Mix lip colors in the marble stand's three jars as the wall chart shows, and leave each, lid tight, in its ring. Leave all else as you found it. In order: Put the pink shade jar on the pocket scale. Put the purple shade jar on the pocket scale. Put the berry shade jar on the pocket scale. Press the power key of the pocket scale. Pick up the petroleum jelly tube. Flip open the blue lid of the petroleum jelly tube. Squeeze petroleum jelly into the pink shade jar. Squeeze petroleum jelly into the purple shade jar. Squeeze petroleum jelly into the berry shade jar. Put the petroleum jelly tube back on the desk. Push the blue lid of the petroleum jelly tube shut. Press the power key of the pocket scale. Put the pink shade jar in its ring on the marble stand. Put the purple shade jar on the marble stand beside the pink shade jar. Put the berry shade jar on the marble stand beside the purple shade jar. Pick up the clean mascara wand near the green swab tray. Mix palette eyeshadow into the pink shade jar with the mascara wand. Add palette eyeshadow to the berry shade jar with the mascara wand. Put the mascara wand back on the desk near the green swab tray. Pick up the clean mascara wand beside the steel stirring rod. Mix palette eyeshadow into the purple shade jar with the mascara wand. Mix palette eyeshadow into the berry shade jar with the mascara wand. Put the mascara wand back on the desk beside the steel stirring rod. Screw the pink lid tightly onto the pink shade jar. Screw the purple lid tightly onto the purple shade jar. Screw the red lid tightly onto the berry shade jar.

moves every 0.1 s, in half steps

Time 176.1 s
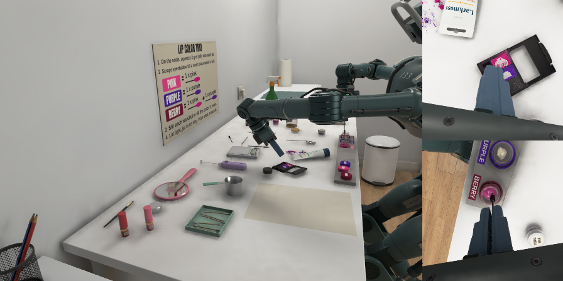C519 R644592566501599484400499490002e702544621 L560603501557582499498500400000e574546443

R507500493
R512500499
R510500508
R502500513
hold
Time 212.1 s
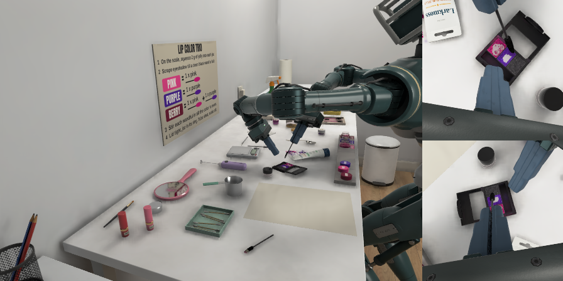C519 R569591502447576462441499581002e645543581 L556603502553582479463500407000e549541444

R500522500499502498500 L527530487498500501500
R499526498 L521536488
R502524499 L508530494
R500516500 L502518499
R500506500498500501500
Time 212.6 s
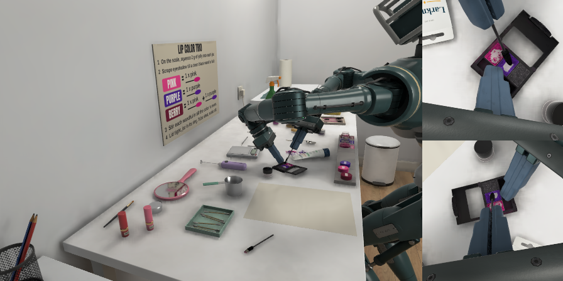C519 R569596502447576462442500581002e645547580 L559610500553582479463500407000e549544442

hold
hold
hold
L500504500
L500508500
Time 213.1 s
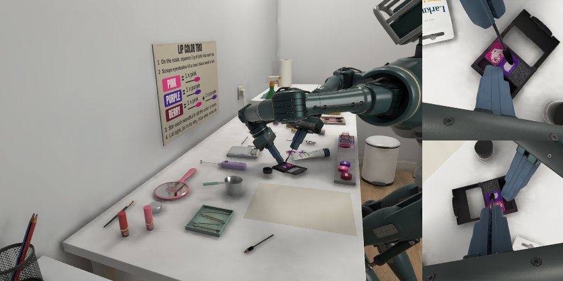C519 R569596502447575461442501581002e645547581 L559610500553582479463500407000e549544442

L500512500
L500514500
hold
hold
L500512500
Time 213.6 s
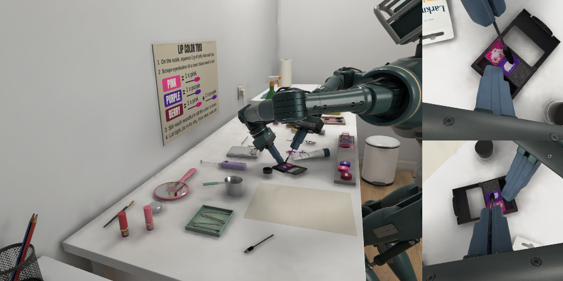C519 R569596502446575461442500581002e645547581 L559610500553582478463500407000e549544442

hold
hold
R498502501
R498504501
R498508501
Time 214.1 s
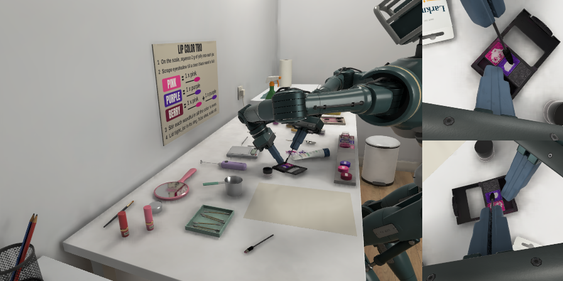C519 R569597502446575461442500581002e645547581 L559610500553582478463500407000e549544443

R498510501
R498512501
R497512499502500499500
R497512499
R500514500
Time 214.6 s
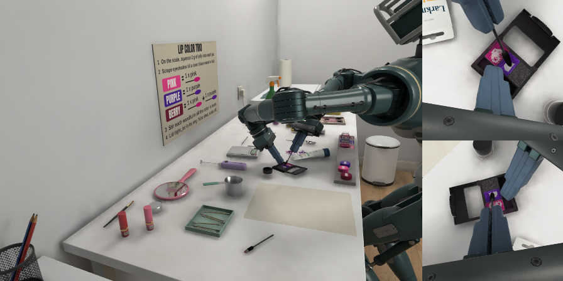C519 R569599502446575462442500581002e645548580 L559610500553582478463500407000e549544443

R500500500
R498498501
hold
R498502501
hold
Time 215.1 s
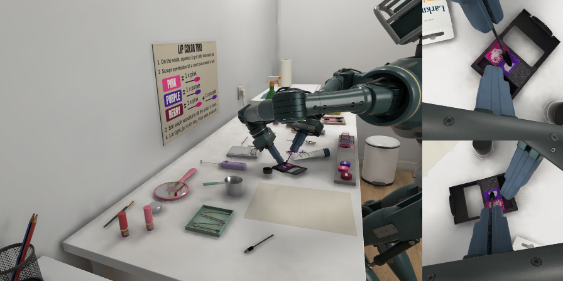C519 R569599502447576462442500581002e645548580 L559610500553582478463500407000e549544443

hold
hold
R499502498
R499502496
R503502491
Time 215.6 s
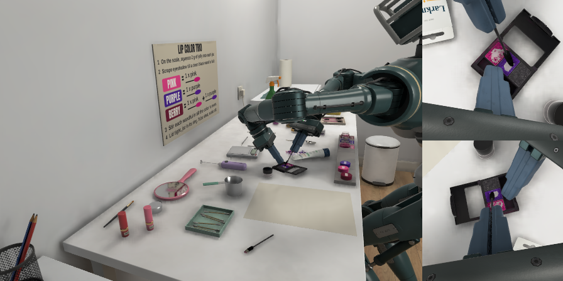C519 R569599501447576462442500581002e645548580 L559610500553582478463500407000e549544443

R509502489
R512504497
R509504506
R500502514
R489502517
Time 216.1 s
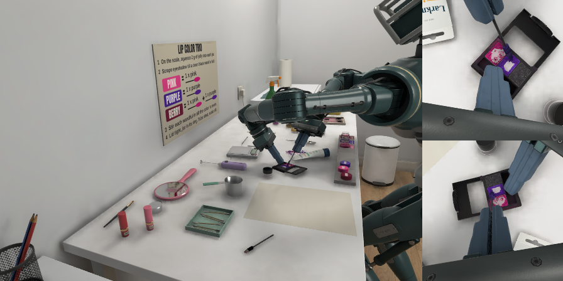C519 R571599502447575462442500581002e645549581 L559610500553582478463500407000e549544443

R483502518
R484502516
R484502506
R489502495
R501502487
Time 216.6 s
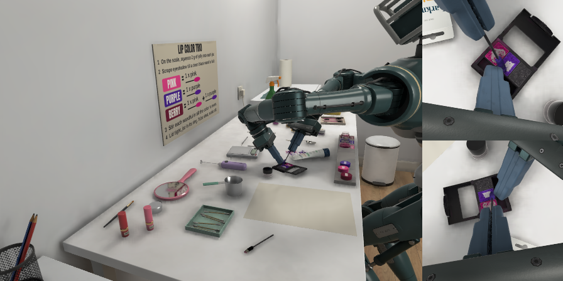C519 R568599504447576463442500582002e645549581 L559610500553582478463499407000e549544443

R508502483
R507502488
hold
hold
hold
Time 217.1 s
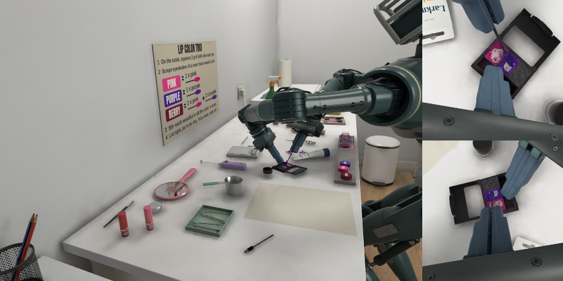C519 R569599501447576462442500581002e645549580 L559610500553582478463500407000e549544443

hold
hold
hold
hold
R496502501
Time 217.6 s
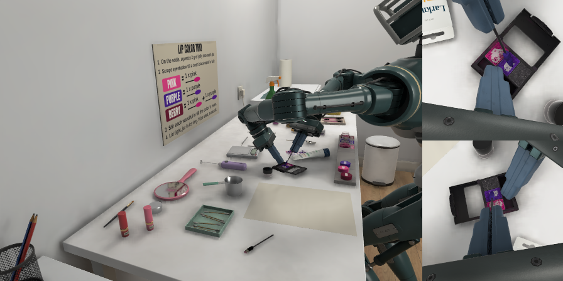C519 R569599501447576462442500581002e645549580 L559610500553582478463500407000e549544443

R499502496
R508502487
R512502489
R513502501
R505502511
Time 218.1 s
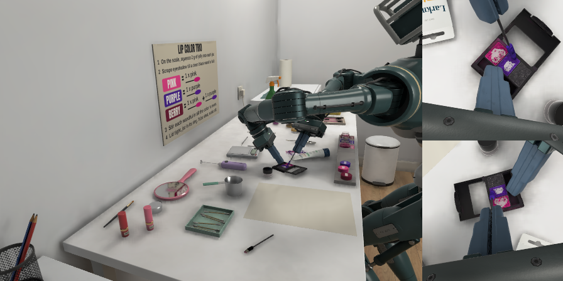C519 R571599500447575462442500581002e645549580 L559610501553582479463500407000e549544443

R492502517
R485502517
R483502518
R485502510
R486502500
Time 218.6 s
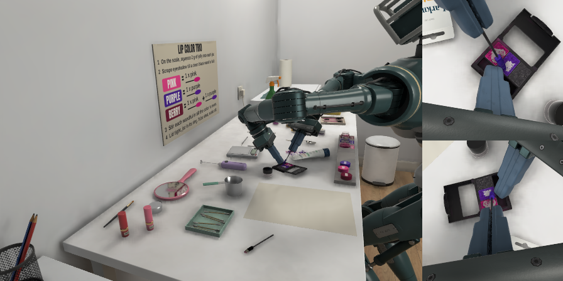C519 R568599504447576462442500581002e646549582 L559610501553582479463500407000e549544443

R493502490
R504502485
R508504483
hold
hold
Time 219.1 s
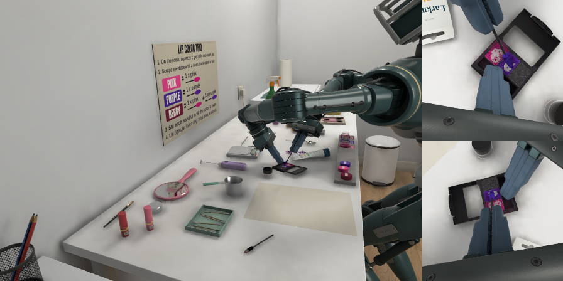C519 R569599502446575462442500582002e645549580 L559610501553582479463500407000e549544443

hold
hold
hold
hold
R499502498
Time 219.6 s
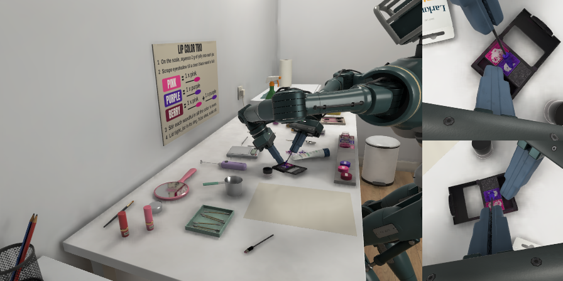C519 R569599502446575462442500582002e645549580 L559610501553582479463500407000e549544443

R501502494
R507502488
R511502488
R514502496
R510502508
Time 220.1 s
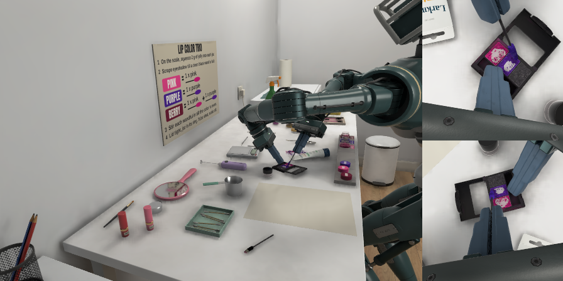C519 R572599500447575462442500581002e645549580 L559610501553582479463500407000e549544443

R498502516
R488502518
R483502518
R482502517
R484502506
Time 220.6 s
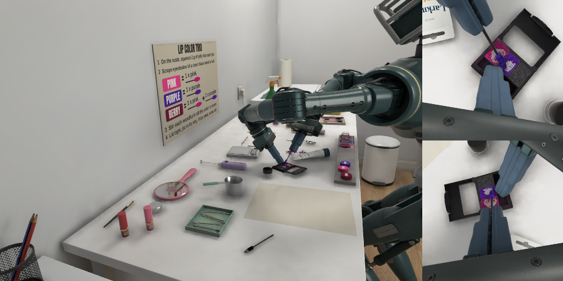C519 R569599504447576462442500581002e646549582 L559610501553582479463500407000e549544443

R488502493
R500502486
R508502483
hold
R502502496
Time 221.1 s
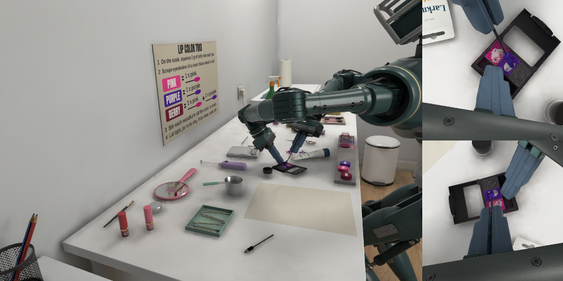C519 R569600502447576462442500582002e645550580 L559610501553582479463500407000e549544443

hold
hold
hold
hold
hold
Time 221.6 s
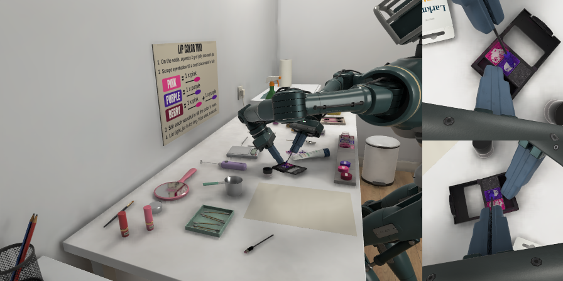C519 R569600502447575462442500581002e645550580 L559610501553582479463500407000e549544443

R500484500
R505464504501500497500
R526446521504504492500
R554440541508508483500
R578444556511510476500
